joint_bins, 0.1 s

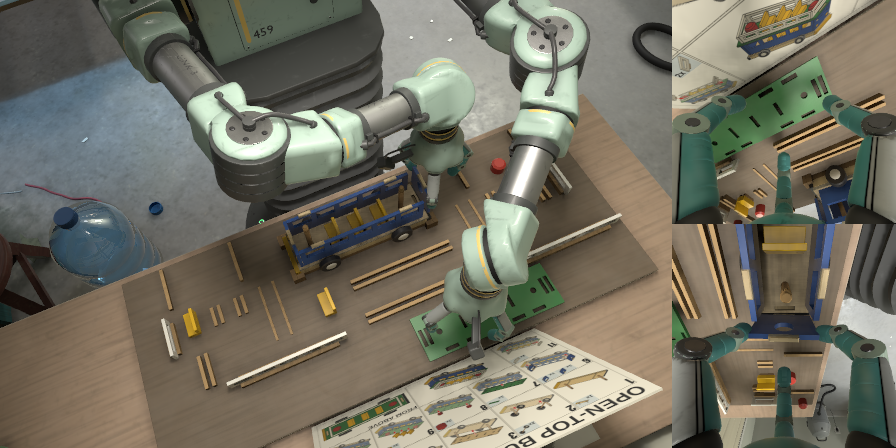R joints 93 -8 -102 94 -115 90 106, 379 146 115, 0 4 -100, -86 51 2, 71, tips 0 -48 147, 39 25 147, -31 18 146. L joints 89 13 -106 62 -107 87 -68, 611 84 79, 0 -4 -100, 0 -100 4, 96, tips 0 56 147, 49 -28 147, -49 -28 147. Torso joints 433. Base. Camera 781 -131 914, -44 9 -89, 38 92 -9

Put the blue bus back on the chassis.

128 129 127 130 127 127 128 108 128 128 128 128 128 128 127 128 128 128 128 128 128 128 128 128 161 128 128 128 128 128 128 128 128 128 128 128 128 128
